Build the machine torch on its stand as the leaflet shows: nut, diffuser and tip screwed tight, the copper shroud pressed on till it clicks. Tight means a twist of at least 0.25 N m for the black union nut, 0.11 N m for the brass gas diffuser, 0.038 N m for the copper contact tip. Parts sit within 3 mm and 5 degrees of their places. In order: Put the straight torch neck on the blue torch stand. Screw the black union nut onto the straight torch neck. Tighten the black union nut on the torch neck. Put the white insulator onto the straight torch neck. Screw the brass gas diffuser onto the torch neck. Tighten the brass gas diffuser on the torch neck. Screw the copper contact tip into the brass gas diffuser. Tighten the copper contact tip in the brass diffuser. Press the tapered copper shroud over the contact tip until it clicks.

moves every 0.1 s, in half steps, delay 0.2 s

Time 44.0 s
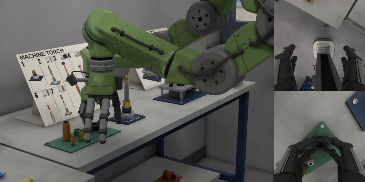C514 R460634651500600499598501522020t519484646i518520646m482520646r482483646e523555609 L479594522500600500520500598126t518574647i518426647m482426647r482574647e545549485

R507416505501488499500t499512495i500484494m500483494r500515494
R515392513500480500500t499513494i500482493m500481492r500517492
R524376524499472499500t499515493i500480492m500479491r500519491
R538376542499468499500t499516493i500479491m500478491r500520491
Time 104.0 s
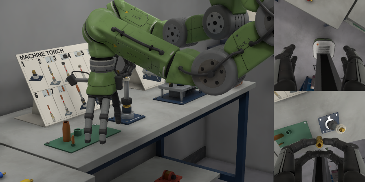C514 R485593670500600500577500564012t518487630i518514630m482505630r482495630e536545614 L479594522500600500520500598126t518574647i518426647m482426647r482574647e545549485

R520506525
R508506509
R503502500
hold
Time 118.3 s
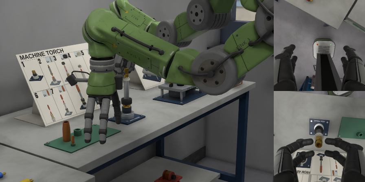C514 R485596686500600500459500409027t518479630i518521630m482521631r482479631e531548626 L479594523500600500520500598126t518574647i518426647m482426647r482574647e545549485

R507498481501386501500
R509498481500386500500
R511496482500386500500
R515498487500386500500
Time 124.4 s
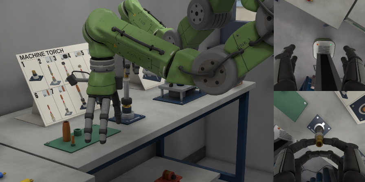C514 R493596685500600501485499599013t518486631i518515631m482506630r482494630e536556624 L479594523500600500520500598126t518574647i518426647m482426647r482574647e545549485

R494498511500402500500t500497499i500502499m500503499r500497499
R491498511500388500500t500493500i500508499m500512500r500488500
R490498509500386500500t500494501i500507500m500512501r500488501
R486498505500384500500t500497500i500503500
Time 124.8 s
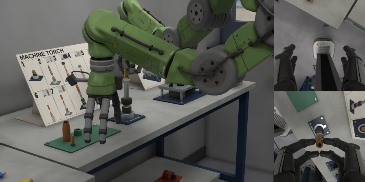C514 R492596687500600500441500581018t518484630i518517631m482508629r482491629e535554626 L479594523500600500520500598126t518574647i518426647m482426647r482574647e545549485

R486496502501386501500i500499500m500505501
R485496498501386501500t500501500i500498500
R485496495501386501500
R485498492503384500500
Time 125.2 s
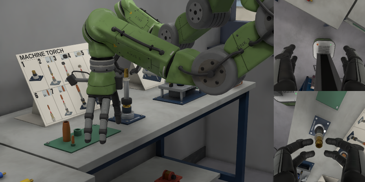C514 R489596689500600499401500511028t518478630i518523631m482520630r482480630e533551628 L479594523500600500520500598126t518574647i518426647m482426647r482574647e545549485

R488498489503386500500
R488498484500386500500
R492496483500386500500
R497498481500386500500
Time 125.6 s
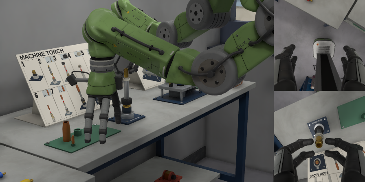C514 R486596688500600500425500434026t518479630i518521631m482521631r482479630e532549627 L479594523500600500520500598126t518574647i518426647m482426647r482574647e545549485

R498498480500386500500
R501498480500384500500
R504498480501384501500
R509498481501386501500
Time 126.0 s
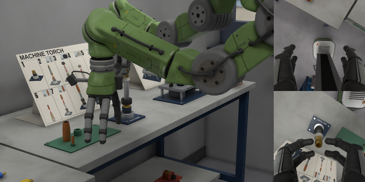C514 R484596684500600500498500400026t518479630i518521631m482521631r482479630e532548625 L479594523500600500520500598126t518574647i518426647m482426647r482574647e545549485

R514498482500386500500
R515498487501386499500
R516498491500386500500
R517498492500386500500
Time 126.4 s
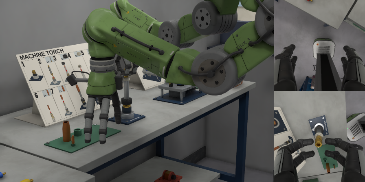C514 R486596681500600500573500431026t518479630i518521631m482521631r482479630e534548622 L479594522500600500520500598126t518574647i518426647m482426647r482574647e545549485

R520498495500388500500
R517498498500400500500
R514498501500416500500
R508498500500450500500
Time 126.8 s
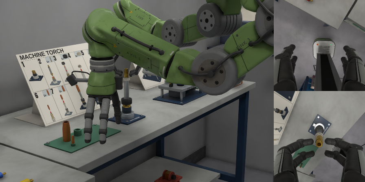C514 R489596680500600500600500506026t518479630i518521631m482521631r482479630e536546620 L479594523500600500520500598126t518574647i518426647m482426647r482574647e545549485

hold
hold
hold
Rt500505500i500495500m500495500r500505500
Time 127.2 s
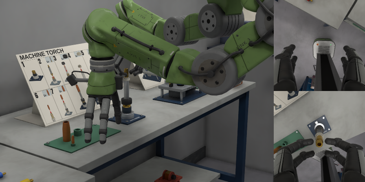C514 R491596680500600500590500544026t518479630i518521631m482521631r482479630e537545620 L479594522500600500520500598126t518574647i518426647m482426647r482574647e545549485

hold
Ri500495500m500495500
Rt500503500i500495500m500495500r500505500
Ri500495500m500495500r500505500
Rt501500500i500500499m500495500r500505500
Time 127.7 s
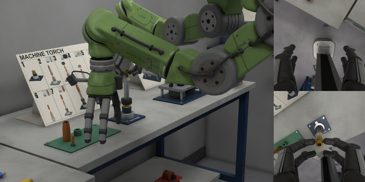C514 R491596680500600500590500544017t518484630i518517631m482517631r482484630e537545620 L479594523500600500520500598126t518574647i518426647m482426647r482574647e545549485

Rt500498500i500501499m500495500r500505500
Rm500495500r500505501
Rm500495500r500505500
Rt500499500m500495500r500505500
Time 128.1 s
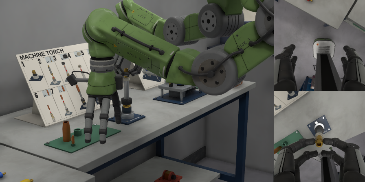C514 R491596680500600500590500544015t518484631i518516631m482512631r482489630e537545620 L479594523500600500520500598126t518574647i518426647m482426647r482574647e545549485

Rt500508496i500490495m500491494r500509494
Rt500515492i500480488m500482486r500518486
Rt500519488i500473481m500476478r500524478
Rm500477480r500523480
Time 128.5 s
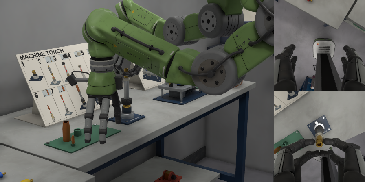C514 R491596680500600500590500544017t518483631i518516630m482507631r482493631e537545620 L479594523500600500520500598126t518574647i518426647m482426647r482574647e545549485

R500496497501514501500t501518488i500473481m500475479r500525479
R496496496501540501500t501518489m500476481r500524481
R492496494500572500500
R486496496500600500500t500518488
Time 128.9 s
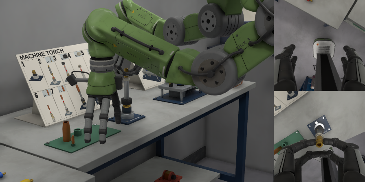C514 R491596680500600500591500541012t518487629i518515630m482505629r482495629e537545620 L479594523500600500520500598126t518574647i518426647m482426647r482574647e545549485

R483498499500614500500
R484498503500620500500
R487498506500620500500
R490498509500620500500
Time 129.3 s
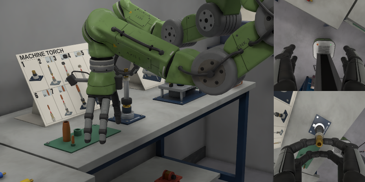C514 R488596680500600500597500477011t518487630i518514630m482505629r482495629e535547620 L479594523500600500520500598126t518574647i518426647m482426647r482574647e545549485

R492498512500620500500
R496498514500620500500
R502498514500620500500
R505498514500620500500
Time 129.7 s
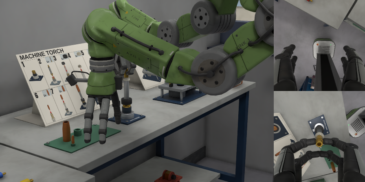C514 R484596683500600500546500411011t519487630i518514630m482505629r482495629e532548623 L479594523500600500520500598126t518574647i518426647m482426647r482574647e545549485

R509498513500620500500
R512498511500622500500
R515498508500620500500
R518498505500620500500
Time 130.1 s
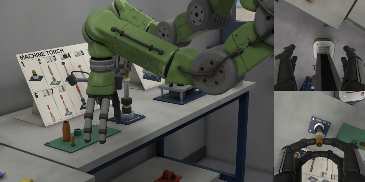C514 R484596687500600500462500407011t519487630i518514630m482505629r482495629e531548626 L479594523500600500520500598126t518574647i518426647m482426647r482574647e545549485

R520498501500620500500
R521498497500620500500
R522498494500620500500
R520498490499620501500
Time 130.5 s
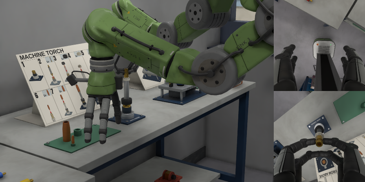C514 R487596689500600500409500459011t519487630i518514630m482505629r482495629e532550628 L479594523500600500520500598126t518574647i518426647m482426647r482574647e545549485

R518498487499620501500
R516498482499620499500
R512498481499612499500
R508498482500598500500
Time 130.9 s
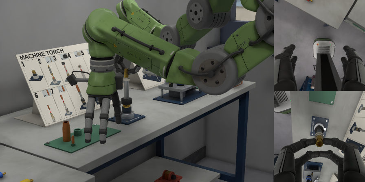C514 R491596689499600500415499553011t519487630i518514630m482505629r482495629e535553627 L479594523500600500520500598126t518574647i518426647m482426647r482574647e545549485

R505498485500580500500
R505498488500560500500
R505498490499538501500
R506498495500518500500
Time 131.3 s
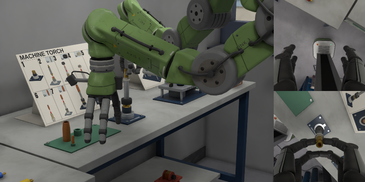C514 R493596686500600500470500595011t518487630i518515631m482505629r482495629e536555625 L479594522500600500520500598126t518574647i518426647m482426647r482574647e545549485

R504498496500506500500
hold
R506498497
Rt500510494i500484491m500486491r500513491
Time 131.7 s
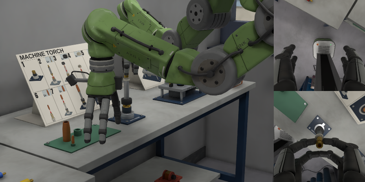C514 R493596685500600500487500599011t518487630i518515631m482505629r482495629e536556624 L479594522500600500520500598126t518574647i518426647m482426647r482574647e545549485

R506496497t500500499i500499500m500499500r500501500
Rt500499500i500501500m500501500r500499500
R506494497t500498500i500502500m500501500r500499500
R506492497t500498500i500502500m500501499r500499499
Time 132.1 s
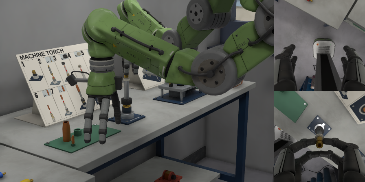C514 R493596685500600500487500599012t518487631i518515631m482505630r482495629e536556624 L479594523500600500520500598126t518574647i518426647m482426647r482574647e545549485

R503488497t500497499i500502499m500502499r500498499
R500484497t500493499i500507499m500512500r500488500
R500478497t500492500i500508499m500514501r500486501
R500472497t500496500i500505500m500512501
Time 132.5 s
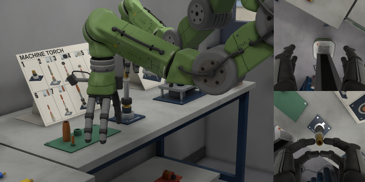C514 R493594685500600500487500599019t518483630i518518631m482508629r482492629e536556625 L480594523500600500520500598126t518574647i518426647m482426647r482574647e545549485

R501470499i500501500r500494501
R503472497i500498500
R503478497
R503486497r500499500
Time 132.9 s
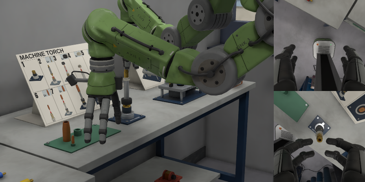C514 R493589685500600500487500599030t518477630i518524630m482522630r482479630e535554625 L479594522500600500520500598126t518574647i518426647m482426647r482574647e545549485

hold
hold
hold
R500484497t500501500i500499500m500499500r500501500
R499466496500494500500t500505498i500493497m500493497r500507497
